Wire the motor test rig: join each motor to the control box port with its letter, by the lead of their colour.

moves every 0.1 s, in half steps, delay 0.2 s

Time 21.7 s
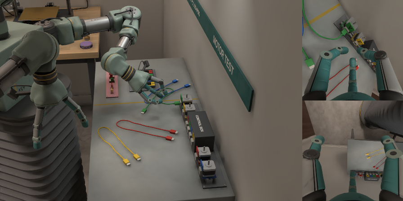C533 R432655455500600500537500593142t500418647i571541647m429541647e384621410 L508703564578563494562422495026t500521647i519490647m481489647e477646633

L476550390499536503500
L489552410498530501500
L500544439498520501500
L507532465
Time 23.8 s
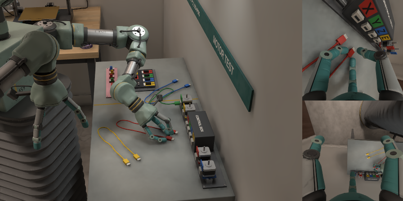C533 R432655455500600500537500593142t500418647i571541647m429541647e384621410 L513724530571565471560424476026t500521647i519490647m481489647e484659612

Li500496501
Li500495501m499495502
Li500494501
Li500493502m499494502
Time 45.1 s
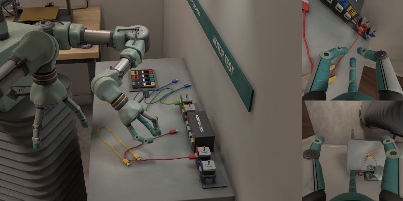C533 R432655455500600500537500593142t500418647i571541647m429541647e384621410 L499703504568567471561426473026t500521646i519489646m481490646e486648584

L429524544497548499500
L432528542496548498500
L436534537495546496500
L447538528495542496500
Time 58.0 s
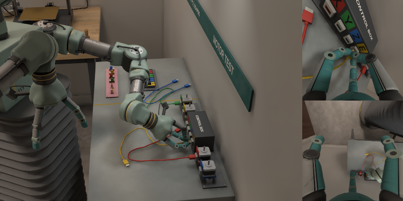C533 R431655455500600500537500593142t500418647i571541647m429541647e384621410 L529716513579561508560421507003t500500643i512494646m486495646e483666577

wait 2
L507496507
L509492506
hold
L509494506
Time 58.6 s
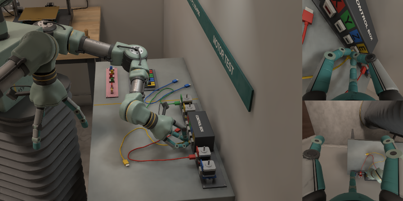C533 R431655455500600500537500593142t500418647i571541647m429541647e384621410 L529716513579561508561421507003t500500643i512494646m486495646e483666577

L507502507t500493496i479510487m522508487
L507508507
hold
hold
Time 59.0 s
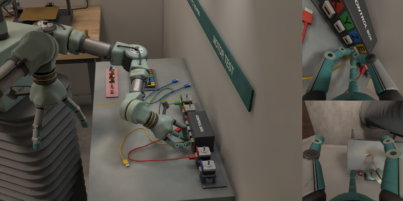C533 R431655455500600500537500593142t500418647i571541647m429541647e384621410 L530716513579561508561421506003t500500643i512494646m486494646e483665577

L509498506
L509494506
L509492506
hold
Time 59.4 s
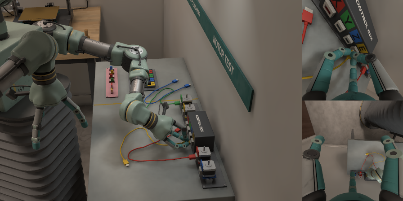C533 R431655455500600500537500593142t500418647i571541647m429541647e384621410 L530716513579561508560421507003t500500643i512494646m486494646e483666577

L507500507
L507506507
L507508507
L507506507
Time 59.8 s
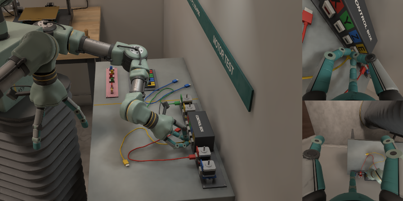C533 R432655455500600500537500593142t500418647i571541647m429541647e384621410 L530716513579561508561421506003t500500643i512494646m486494646e483665577

L507498507
L509494506
L509492506
L509494506
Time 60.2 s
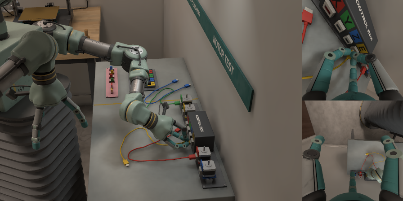C533 R431655455500600500537500593142t500418647i571541647m429541647e384621410 L530716513579561508560421507003t500500643i512494646m486494646e483666577

L507500507
L507506507
L507508507
hold
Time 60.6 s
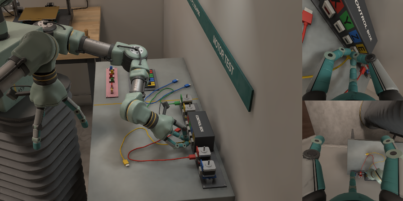C533 R432655455500600500537500593142t500418647i571541647m429541647e384621410 L530716513579561508561421506003t500500643i512494646m486494646e483665577

L509502506
L509498506
hold
Lt500494497i478509487
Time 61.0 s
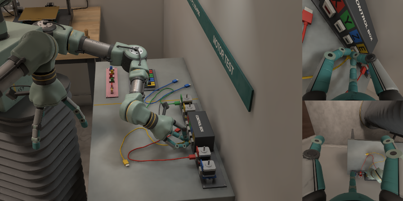C533 R431655455500600500537500593142t500418647i571541647m429541647e384621410 L530716513579561508560421506003t500500643i512494646m486494646e483666577

hold
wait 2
L510496508
L510494508
hold
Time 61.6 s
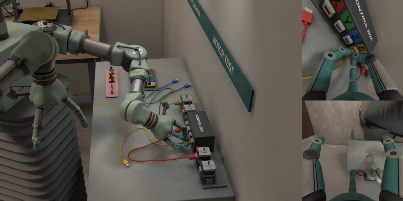C533 R431655455500600500537500593142t500418647i571541647m429541647e384621410 L530716513579561508561421506003t500500644i512494646m486494646e483666577

hold
L510502508
L510506508
L510508508
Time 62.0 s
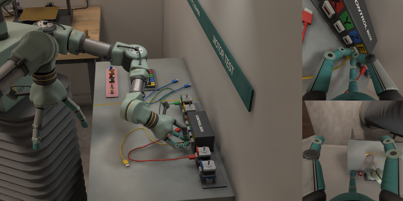C533 R431655455500600500537500593142t500418647i571541647m429541647e384621410 L530716513579561508561421506003t500499644i512494646m486494646e483665577

L509506506
L510500508
L510494508
hold
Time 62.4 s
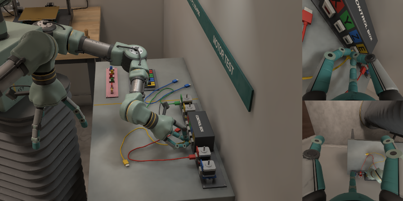C533 R431655455500600500537500593142t500418647i571541647m429541647e384621410 L530716513579561508560421507003t500499644i512494646m486494646e483666577

hold
L510500508
L510506508
L510508508
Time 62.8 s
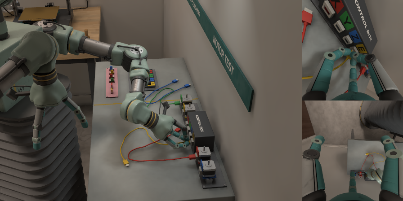C533 R432655455500600500537500593142t500418647i571541647m429541647e385621410 L530716513579561508561421506004t500499644i512494646m486494646e483665577

L510506508
L510500508
L510494508
hold
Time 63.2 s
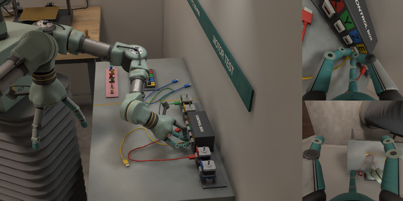C533 R431655455500600500537500593142t500418647i571541647m429541647e384621410 L530716513579561508560421507003t500499644i512494646m486494646e483666577

hold
L510500508
L510506508t500496498i478510486
L510508508
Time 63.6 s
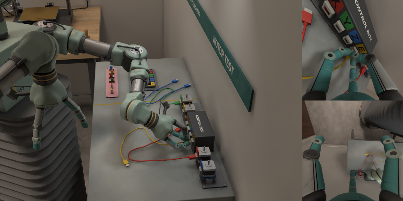C533 R432655455500600500537500593142t500418647i571541647m429541647e385621410 L530716513579561508561421506004t500499643i512494646m486494646e483666577

hold
L511502507
L511500507
hold
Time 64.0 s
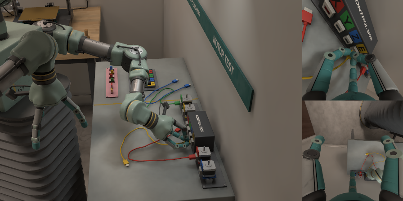C533 R431655455500600500537500593142t500418647i571541647m429541647e384621410 L530716513579561508560421507003t500500644i512494646m486494646e483666577

hold
hold
L510496508
L510494508
hold
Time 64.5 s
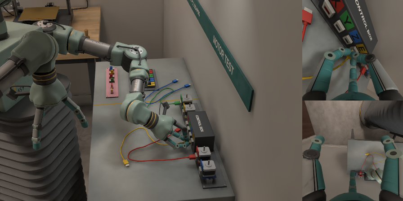C533 R431655455500600500537500593142t500418647i571541647m429541647e385621410 L530716513579561508561421506003t500499644i512494646m486494646e483666577

hold
L510502508
L510506508
L510508508
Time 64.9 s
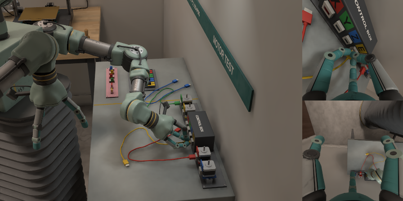C533 R431655455500600500537500593142t500418647i571541647m429541647e384621410 L530716513579561508561421506003t500499644i512494646m486494646e483666577

hold
L510500508
L510494508
hold
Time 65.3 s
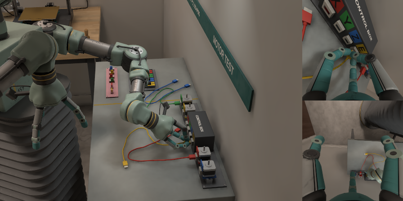C533 R431655455500600500537500593142t500418647i571541647m429541647e384621410 L530716513579561508560421507003t500500644i512494646m486494646e483666577

hold
L509502506
L509506506
L509508506
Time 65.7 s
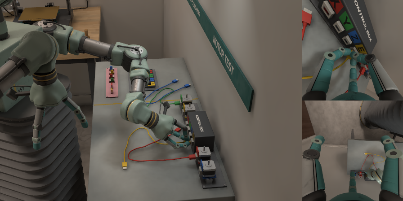C533 R432655455500600500537500593142t500418647i571541647m429541647e384621410 L530716513579561508561421506003t500500644i512494646m486494646e483666577

hold
L509500506
L510494508
hold
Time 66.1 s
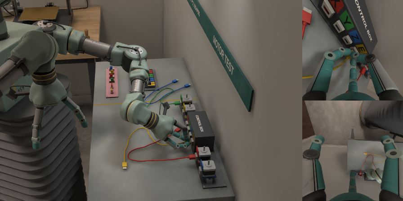C533 R431655455500600500537500593142t500418647i571541647m429541647e384621410 L530716513579561508560421507003t500500644i512494646m486494646e483666577

hold
L507502507
L507506507
L507508507
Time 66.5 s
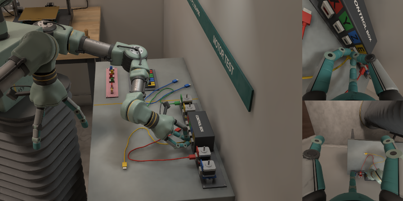C533 R432655455500600500537500593142t500418647i571541647m429541647e384621410 L530716513579561508561421506003t500500644i512494646m486494646e483666577

hold
L509502506
L509500506
hold
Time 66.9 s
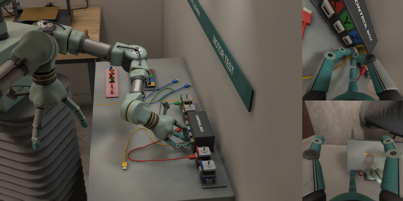C533 R431655455500600500537500593142t500418647i571541647m429541647e384621410 L530716513579561508560421507003t500500644i512494646m486494646e483666577

hold
hold
Li477509485m523508486
L510500508
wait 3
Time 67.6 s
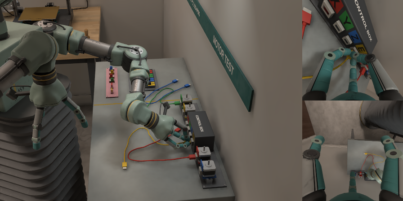C533 R431655455500600500537500593142t500418647i571541647m429541647e384621410 L530716513579561508561421507003t500500644i512494646m486494646e483666577

hold
hold
L510498508
L509496506
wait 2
L507502507
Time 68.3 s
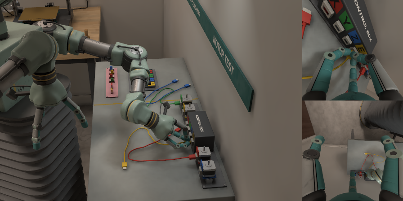C533 R431655455500600500537500593142t500418647i571541647m429541647e384621410 L531716513579561508561421507003t500500644i512494645m486494646e483666577

L507506507
hold
hold
L510500508
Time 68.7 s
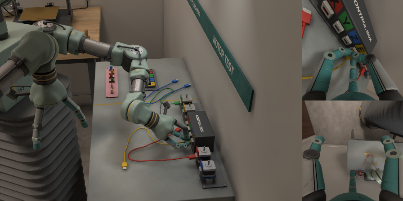C533 R431655455500600500537500593142t500418647i571541647m429541647e384621410 L531716513579561508561421507003t500500644i512494646m486494646e483666577

L510496508
L510494508
hold
L509502506
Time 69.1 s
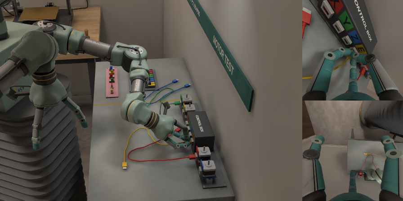C533 R431655455500600500537500593142t500418647i571541647m429541647e384621410 L531716513579561508561421507003t500500644i512494646m486494646e483666577

L507506507
L507508507
hold
L509502506
